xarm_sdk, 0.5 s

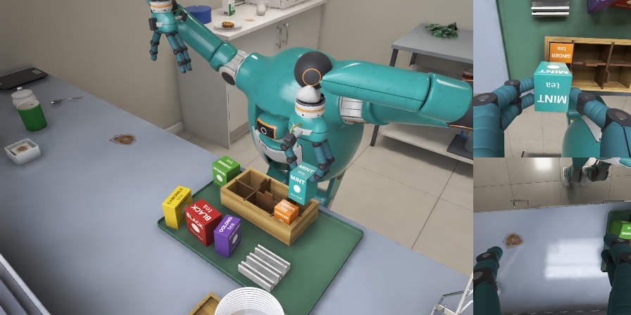R 307 -287 305, 0 0 -100, 0 100 0, 126, tips 0 -75 146, 12 74 147, -12 74 147. L 375 243 191, 1 3 -100, -3 -100 -3, 41, tips 0 29 145, 12 -29 147, -12 -29 147. Base. Camera 951 548 688, -61 -54 -59, -65 76 -2
right.set_servo_cartesian([307.4, -286.5, 304.6, 180.0, 0.0, 180.0])
right.set_gripper_position(850)
right.move_thumb(0.0, -74.9, 145.6)
right.move_index(11.5, 73.6, 146.7)
right.move_middle(-11.5, 73.6, 146.7)
left.set_servo_cartesian([375.4, 243.0, 190.8, -178.1, -0.3, -1.9])
left.set_gripper_position(277)
left.move_thumb(0.0, 29.4, 145.4)
left.move_index(11.5, -28.8, 146.5)
left.move_middle(-11.5, -28.7, 146.6)
base.move(0.0, 0.0, 0.0)

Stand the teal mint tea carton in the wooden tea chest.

right.set_servo_cartesian([307.4, -286.4, 304.7, 180.0, 0.0, 180.0])
left.set_servo_cartesian([362.2, 232.1, 183.4, -178.7, 0.0, -1.7])
left.set_gripper_position(176)
left.move_thumb(0.0, 19.8, 143.2)
left.move_index(11.5, -20.9, 144.8)
left.move_middle(-11.5, -20.9, 144.9)
